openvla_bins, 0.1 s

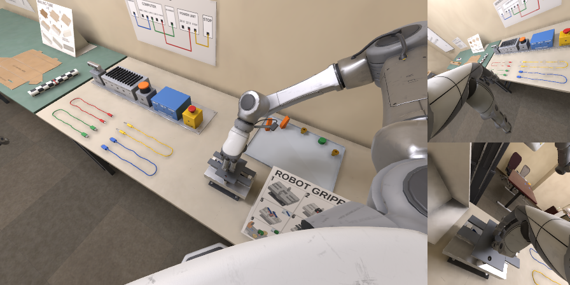R 69 82 669, -5 61 79, -55 65 -53, 12, tips 16 37 133, 25 64 135, 6 66 135, -11 46 60. L -506 44 411, 0 59 81, 30 77 -56, 104, tips 9 10 133, 25 -112 135, 6 -113 135, -11 -113 131. Base. Camera 732, 0 -59 -81

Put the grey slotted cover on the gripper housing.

128 129 130 128 128 128 1 128 128 128 128 128 128 128 128 128 128 128 128 128 128 128 128 128 128 255 128 128 128 128 128 128 128 128 128 128 128 128 128 128 128
